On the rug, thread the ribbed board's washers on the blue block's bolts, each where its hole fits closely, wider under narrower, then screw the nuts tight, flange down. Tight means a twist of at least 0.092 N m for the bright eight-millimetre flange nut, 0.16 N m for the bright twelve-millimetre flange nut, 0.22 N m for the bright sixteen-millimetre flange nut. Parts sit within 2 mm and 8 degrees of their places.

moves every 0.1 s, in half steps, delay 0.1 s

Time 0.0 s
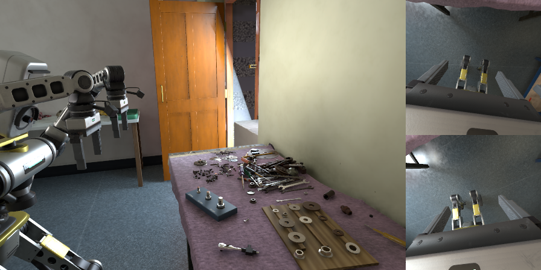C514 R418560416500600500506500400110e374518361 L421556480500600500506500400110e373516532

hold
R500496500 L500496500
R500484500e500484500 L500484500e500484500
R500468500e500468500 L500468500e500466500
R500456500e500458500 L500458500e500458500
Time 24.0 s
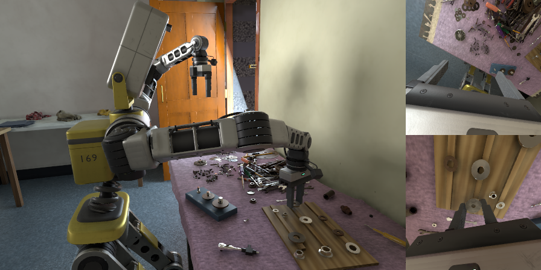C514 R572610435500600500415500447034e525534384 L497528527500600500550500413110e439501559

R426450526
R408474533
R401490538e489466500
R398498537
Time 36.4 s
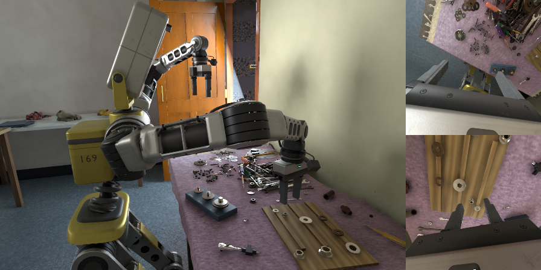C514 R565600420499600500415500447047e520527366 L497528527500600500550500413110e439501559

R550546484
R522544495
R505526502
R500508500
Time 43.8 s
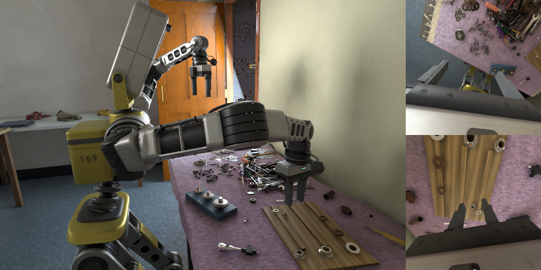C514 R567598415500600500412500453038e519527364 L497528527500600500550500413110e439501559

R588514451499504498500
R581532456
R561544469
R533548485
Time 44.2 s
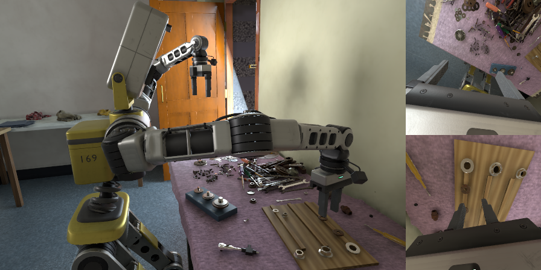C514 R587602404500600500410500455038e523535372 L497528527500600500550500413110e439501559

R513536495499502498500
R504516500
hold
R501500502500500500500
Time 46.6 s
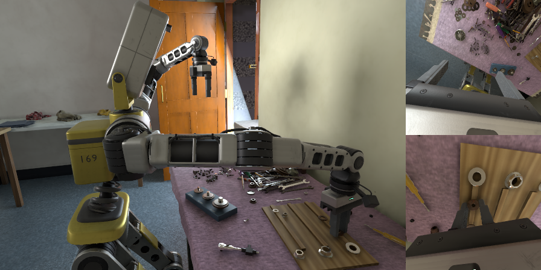C514 R591615401500600500410500456027e525543376 L497528527500600500550500413110e439501559

R481434512
R460430525
R437450541e481446464
R420474552
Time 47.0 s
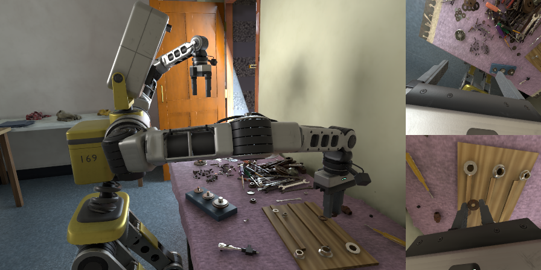C514 R585600405501600500410501456027e523535371 L497528527500600500550500413110e439501559

R412490555
R411498558
R409502558
R409502558
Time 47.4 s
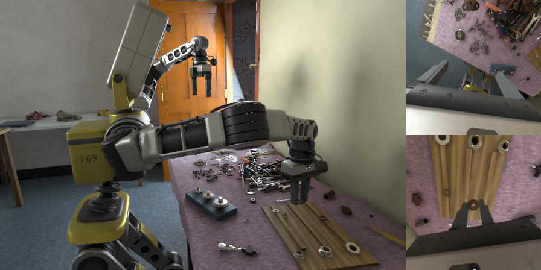C514 R566598418501600500410500456027e519527365 L497528527500600500550500413110e439501559

R409500558
R412500560
R411500558e502478525
R411500558e502476532
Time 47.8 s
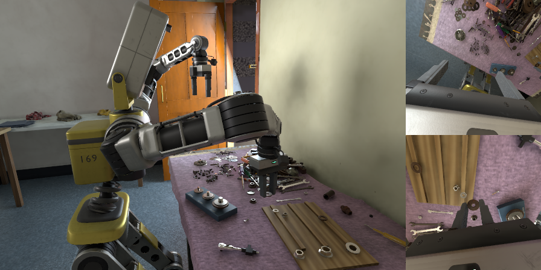C514 R546598431501600500410500456027e519524366 L497528527500600500550500413110e439501559

R410500556e504480537
R411500558e507484543
R411500558e506482552
R411500558
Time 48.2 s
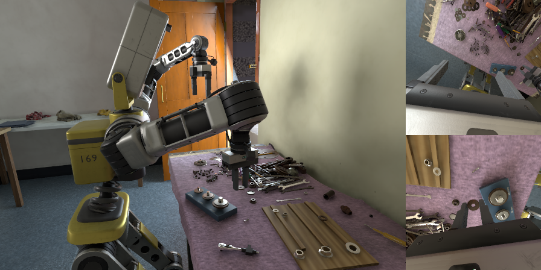C514 R526598443500600500410500456027e519519375 L497528527500600500550500413110e439501559

R411500558
R413500557
R415504556
R422510551
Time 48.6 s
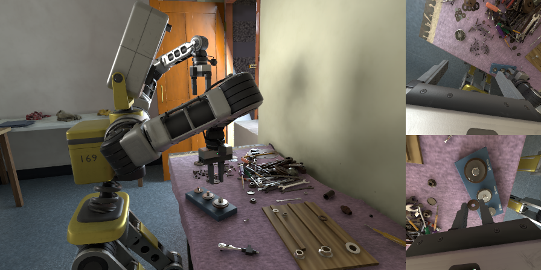C514 R506598456500600500410500456027e520515389 L497528527500600500550500413110e439501559

R440516537
R462520524e494500543
R483514511
hold
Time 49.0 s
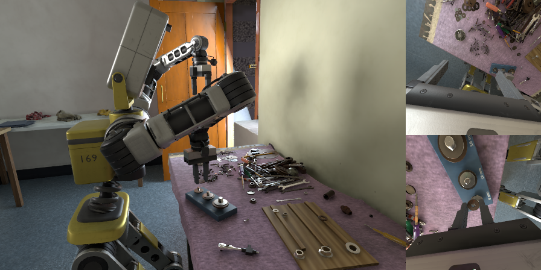C514 R495602464500600500410500456027e519515403 L497528527500600500550500413110e439501559

hold
R493512505
R484522509
R486520508
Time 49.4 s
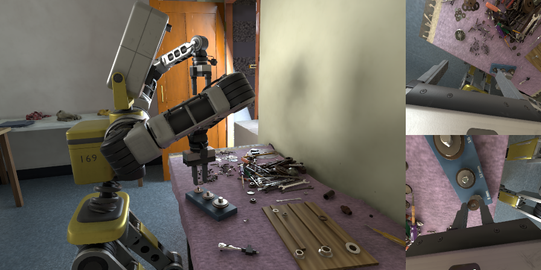C514 R493604464500600500410500456027e519515405 L497528527500600500550500413110e439501559

R493516503
R498514501
R500514500
R500518500
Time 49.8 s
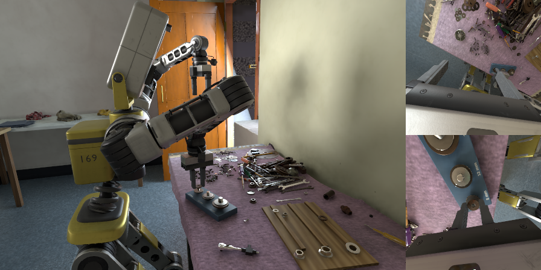C514 R492608465500600500410500456027e519517408 L497528527500600500550500413110e439501559

R500520500
R500514500
hold
hold
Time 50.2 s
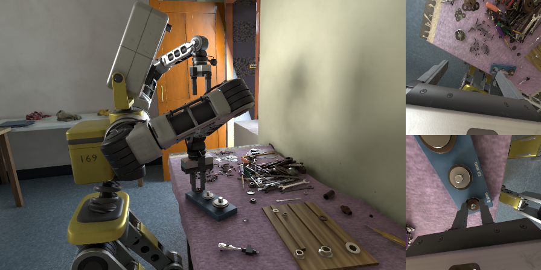C514 R492611465500600500410500456027e519519409 L497528527500600500550500413110e439501559

R500500500500500500510
R500500500500500500509
hold
hold
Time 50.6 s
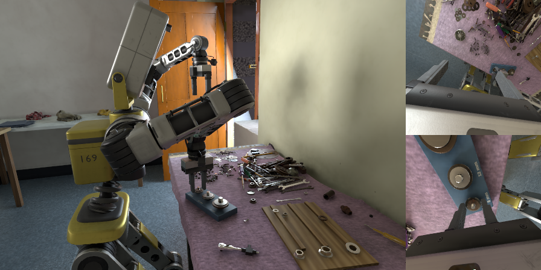C514 R492611465500600500410500456036e519519409 L497528527500600500550500413110e439501559

R502488499
R502464499
R515448490500500500508
R539446469500502500500
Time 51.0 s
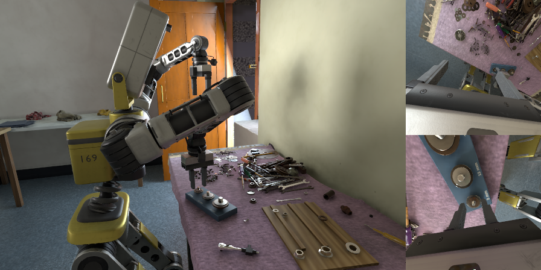C514 R492606465500600500410500456036e519517408 L497528527500600500550500413110e439501559

R563460448501506502500
R578480438503508501500
R583494434502508499500e499504408
R585498433500508500500e496508415
